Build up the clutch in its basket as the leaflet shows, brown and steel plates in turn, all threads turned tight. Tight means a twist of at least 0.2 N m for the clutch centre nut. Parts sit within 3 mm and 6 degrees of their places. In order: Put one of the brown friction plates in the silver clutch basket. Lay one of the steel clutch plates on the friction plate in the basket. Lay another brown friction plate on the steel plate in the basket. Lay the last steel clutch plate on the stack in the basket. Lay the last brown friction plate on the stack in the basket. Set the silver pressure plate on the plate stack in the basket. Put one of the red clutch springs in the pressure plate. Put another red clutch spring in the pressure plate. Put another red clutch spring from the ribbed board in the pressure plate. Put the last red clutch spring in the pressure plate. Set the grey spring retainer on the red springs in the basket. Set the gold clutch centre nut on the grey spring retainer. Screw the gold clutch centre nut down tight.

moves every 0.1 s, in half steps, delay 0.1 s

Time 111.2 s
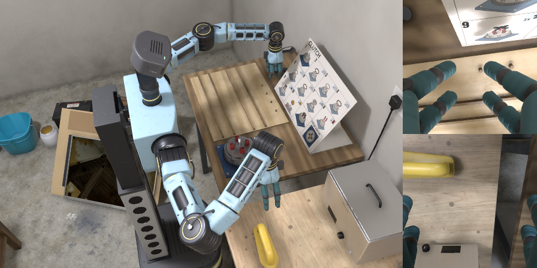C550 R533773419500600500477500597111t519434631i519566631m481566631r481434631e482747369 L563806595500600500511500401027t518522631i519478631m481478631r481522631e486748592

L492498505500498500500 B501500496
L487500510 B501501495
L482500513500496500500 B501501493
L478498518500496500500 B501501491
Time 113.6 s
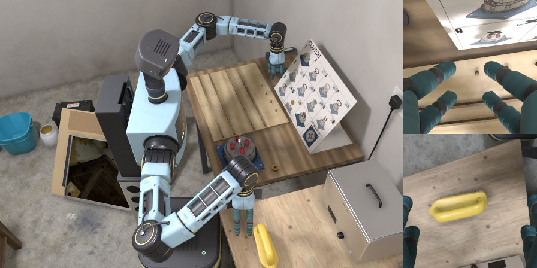C550 R513773398500600500507500600111t519434631i519566631m481566631r481434631e450746365 L565806594501600500510500400027t518522631i519478631m481478631r481522631e489748611

L449500546500488500500 B503503477
L449500543501488502500 B503503478
L451498542501490502500 B503503479
L454498540501490502500 B503503480
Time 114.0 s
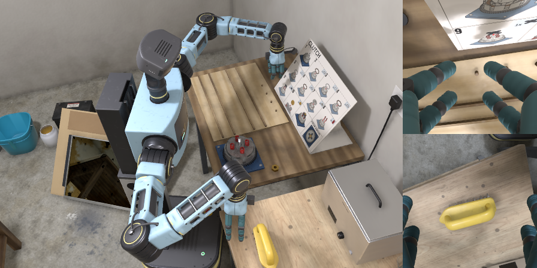C550 R507773394500600500515500599111t519434631i519566631m481566631r481434631e441746365 L565806594500600500509500400027t518522631i519478631m481478631r481522631e490750613

L456498539500490500500 B502503481
L457500536500490500500 B502502482
L459500533500490500500 B502502483
L464498529500492500500 B502502485
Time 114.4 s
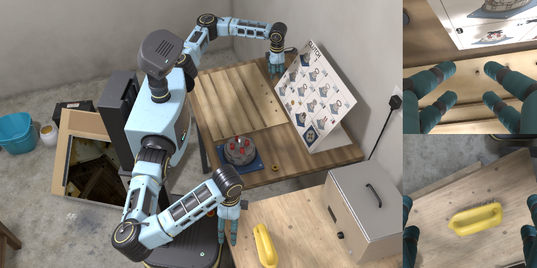C550 R502773391500600500520500598111t519434631i519566631m481566631r481434631e435746366 L564806594501600500509500400027t518522631i519478631m481478631r481522631e490752614

L468498527500492500500 B502502486
L471500525 B502501488
L474500523501494502500 B501501489
L477500519 B501501491
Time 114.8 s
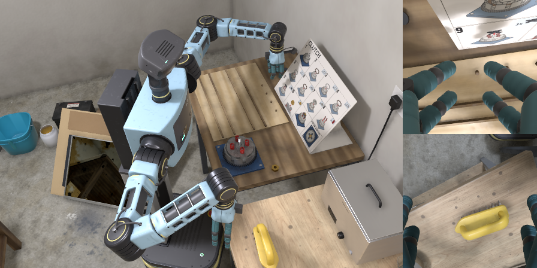C550 R499773389500600500524500597111t519434631i519566631m481566631r481434631e431746367 L564806594501600500510500400027t518522631i519478631m481478631r481522631e490754615

L479498515500496500500 B501501493
L484498512500496500500 B501501495
L489498509 B500501496
hold
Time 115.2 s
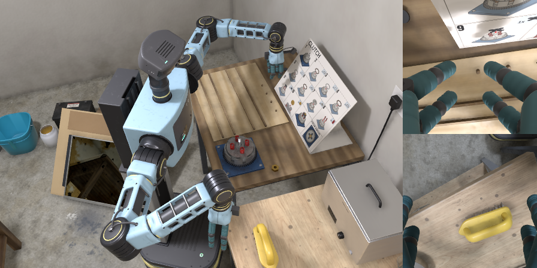C550 R497773388500600500526500597111t519434631i519566631m481566631r481434631e429746367 L564806594500600500510500400027t518522631i519478631m481478631r481522631e490755615

L495500503
hold
hold
hold
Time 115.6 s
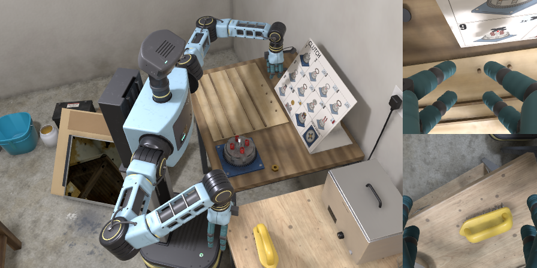C550 R497773388500600500526500596111t519434631i519566631m481566631r481434631e429746367 L563806595500600500510500401027t518522631i519478631m481478631r481522631e490755615

L507490522
L515484547
L527488585
L536500612
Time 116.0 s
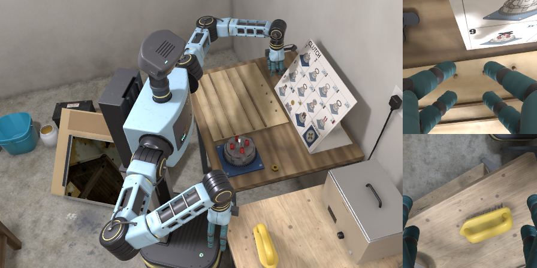C550 R497773388500600500526500596111t519434631i519566631m481566631r481434631e429746367 L565804599500600500510500401027t518522631i519478631m481478631r481522631e490754615

L544518631
L547536636
L541556623
L532570600
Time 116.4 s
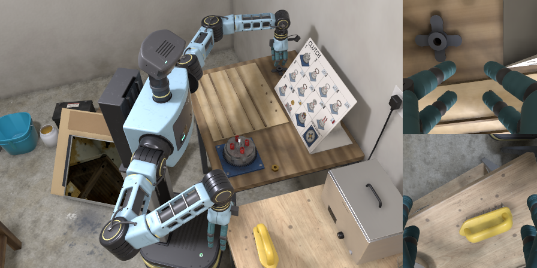C550 R497773388500600500526500596111t519434631i519566631m481566631r481434631e429746367 L573809623499600499510499401027t518522631i519478631m481478631r481522631e498753612

L520574566
L510566539
L503544517
hold
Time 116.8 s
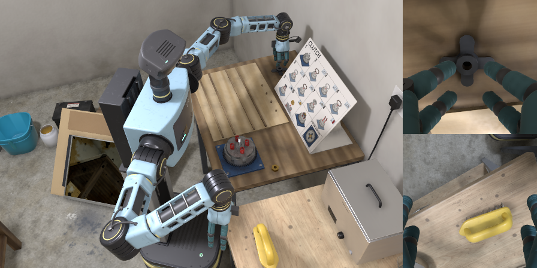C550 R497773388500600500526500596111t519434631i519566631m481566631r481434631e429746367 L576821631500600499510500401027t518522631i519478631m481478631r481522631e504754609

hold
L497500499
hold
hold
hold
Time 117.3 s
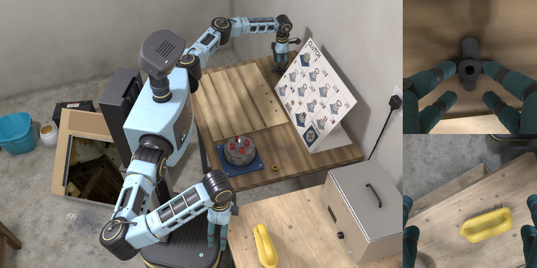C550 R497773388500600500526500596111t519434631i519566631m481566631r481434631e429746367 L576822631500600500510500401027t518522631i519478631m481478631r481522631e504754609

hold
L498498497
hold
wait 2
L497512499
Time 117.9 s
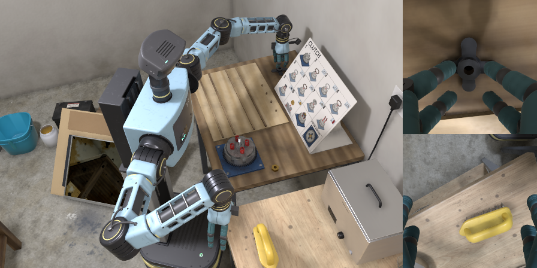C550 R497773388500600500526500596111t519434631i519566631m481566631r481434631e429746367 L576822631500600500510500401027t518522631i519478631m481478631r481522631e504754609

L497528502500498500500
L497538502
L497538502
L498530501500500500500
